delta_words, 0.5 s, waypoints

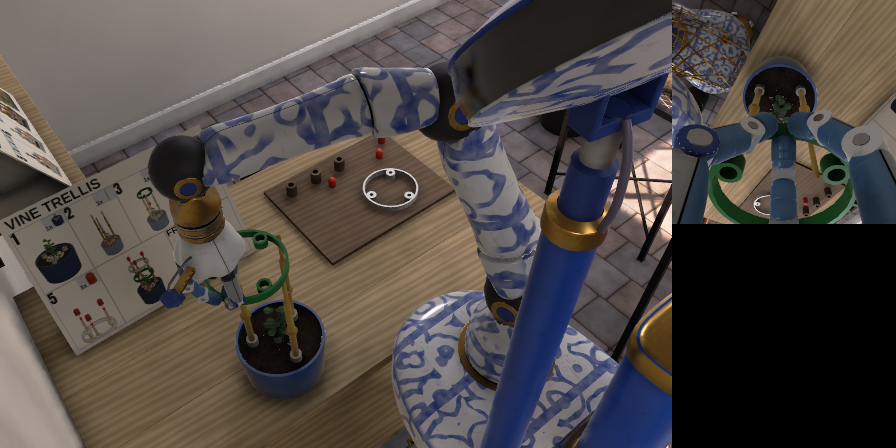R -192 745 548, 2 100 3, -63 -1 78, 6, tips 0 -14 147, 11 5 147, -5 3 145. Base. Camera 1101, -3 74 67, 100 5 0

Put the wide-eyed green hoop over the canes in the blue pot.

R down 3 near 12 tipaway 0 close 1t500503499i490502497m517492488 B500500500
